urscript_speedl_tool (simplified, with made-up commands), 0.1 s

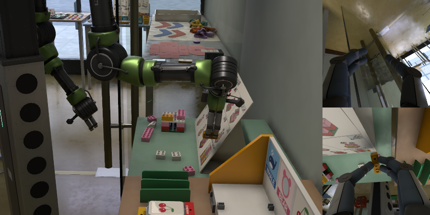R 169 512 1075, -7 100 5, -6 5 -100, 9, tips 0 -14 144, 12 11 146, -12 13 146. L -324 712 1570, 8 78 62, -67 -42 61, 41, tips 0 29 145, 12 -28 147, -12 -28 147. Base. Camera 1436, 1 37 93, 100 -2 0

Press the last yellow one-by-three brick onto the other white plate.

right: speedl(in_tool([-0.088, -0.257, 0.017, -0.08, -0.06, -0.06]), a=5)
right: rq_move(255)
right: set_thumb([0.000, 0.000, 0.000])
right: set_index([0.000, 0.000, 0.000])
right: set_middle([0.000, 0.000, 0.000])
left: speedl(in_tool([0.000, 0.000, 0.000, 0.00, 0.00, 0.00]), a=5)
left: rq_move(172)
left: set_thumb([0.000, 0.000, 0.000])
left: set_index([0.000, 0.000, 0.000])
left: set_middle([0.000, 0.000, 0.000])
set_base([0.000, 0.000, 0.00])
